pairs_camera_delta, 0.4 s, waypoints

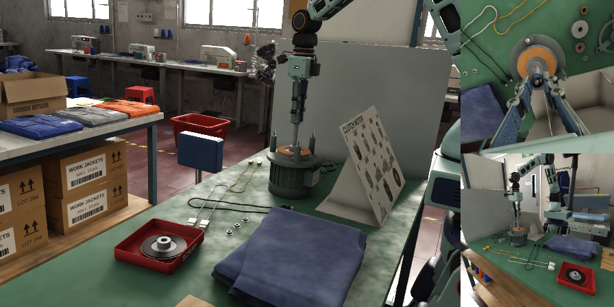R 210 -118 1263, -5 95 31, 52 -24 82, 23. Base. Camera 520, 5 -95 -31

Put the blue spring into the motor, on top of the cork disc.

position x=-1 y=+22 z=+7 grip=-23 | base forward=+0 left=+0 turn_left=+0.0
